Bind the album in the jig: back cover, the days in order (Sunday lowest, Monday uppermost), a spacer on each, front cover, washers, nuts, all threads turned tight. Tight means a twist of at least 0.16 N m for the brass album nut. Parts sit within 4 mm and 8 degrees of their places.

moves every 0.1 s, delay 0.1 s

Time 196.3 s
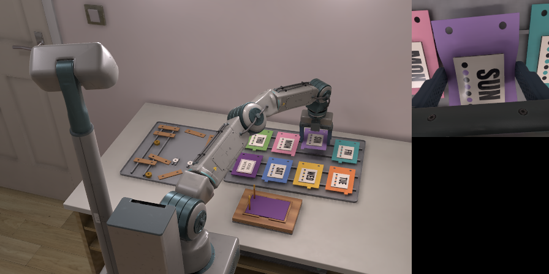C536 R574806656502600507597500476087e507732596

R465476454499474501500e462437490
R462478449498472501500e465438481
R460482446498470500500e468442475
R458486445498469500500
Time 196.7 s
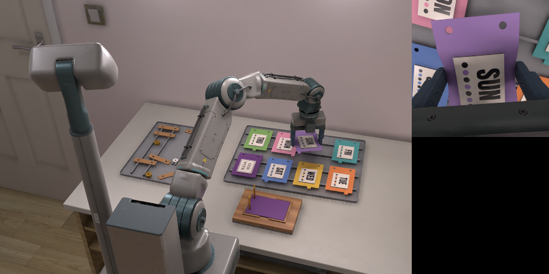C536 R563796638500600506600500510087e492707591

R458493443498468500500
R459498443498468500500
R459501443498468500500
R459502443498468500500
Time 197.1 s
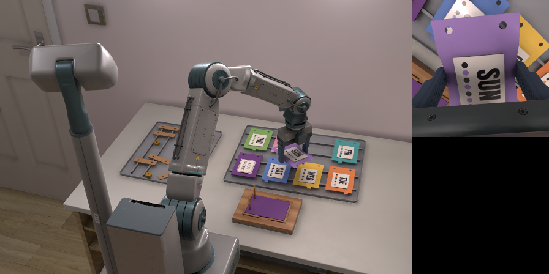C536 R547792615499600504586499551087e482686577

R460502444498468500500
R461502446499469499500
R466505452499473499500
R472510461499479499500
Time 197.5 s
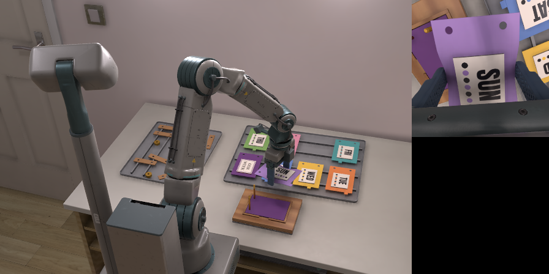C536 R533793591499600501556500583087e477673560

R482513473499485500500
R489513485499491500500
R495509493
hold
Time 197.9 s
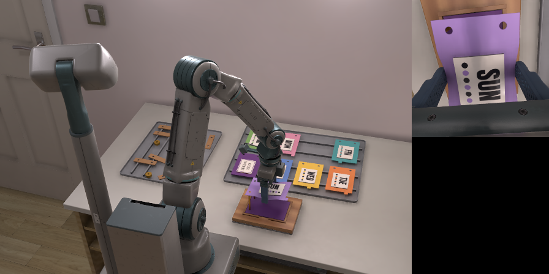C536 R525797579500600501535500594087e476670552

hold
hold
hold
R501501500500499500500
R501502499501499499500
